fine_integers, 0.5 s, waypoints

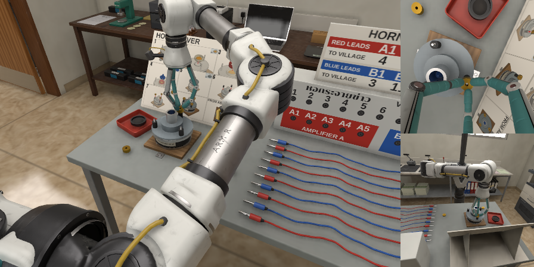R 680 -33 930, 1 0 -100, 96 -28 1, 13, tips 0 -13 200, 12 6 200, -10 8 199. Base. Camera 0 -333 1385, 75 25 -61, 32 -95 0
68004,-3260,92972,25082,18816,58,1281,0,-1305,19951,1157,618,19953,-954,769,19853,0,0,0

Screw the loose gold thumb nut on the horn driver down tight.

67950,-3212,92569,31334,2446,7,1291,0,-1318,19924,1151,635,19962,-1339,473,20068,-12,-6,0
